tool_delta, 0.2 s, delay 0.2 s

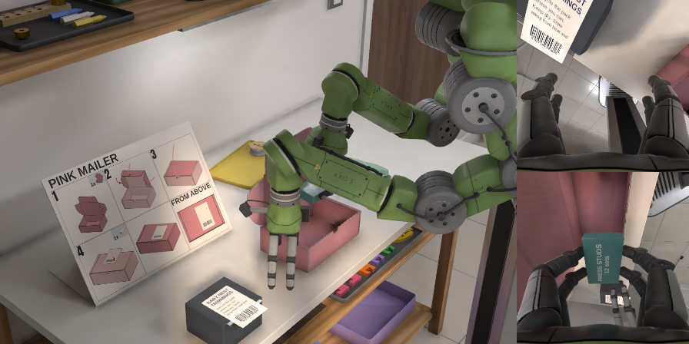R 130 800 1380, -21 98 -4, 75 14 -64, 48, tips 18 -31 146, 18 33 146, -18 32 146, -18 -32 146. L 51 856 1165, 0 100 0, 11 0 99, 126, tips 18 74 147, 18 -74 147, -18 -74 147, -18 74 147. Base. Camera 993, 0 48 88, 100 0 0

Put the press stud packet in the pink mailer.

R507519553485509502486t500517495i500474493m500475493r500524493 L500500500500500500500 B500500500
